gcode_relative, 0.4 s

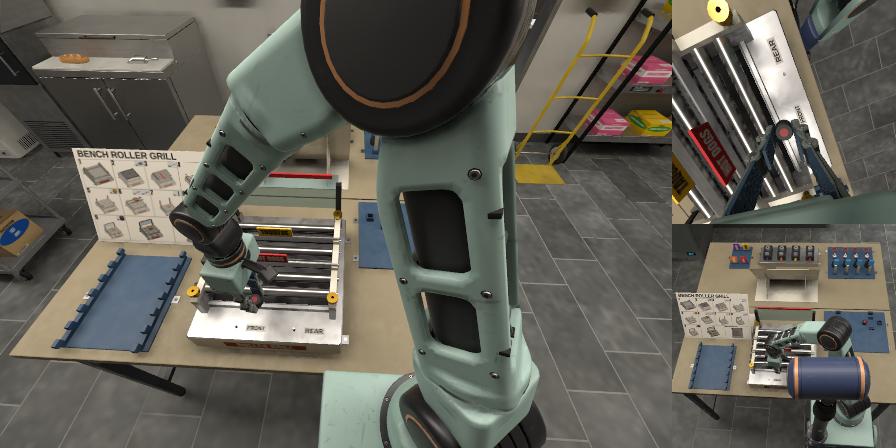R 247 337 153, 0 -1 -100, -99 12 -1, 28. Base. Head 3 50. Camera -3 139 717, 64 3 -76, 5 -100 0

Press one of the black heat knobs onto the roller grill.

G91 G1 X-31.8 Y43.8 Z-31.4 A0.3 B0.1 C6.4 S19.3
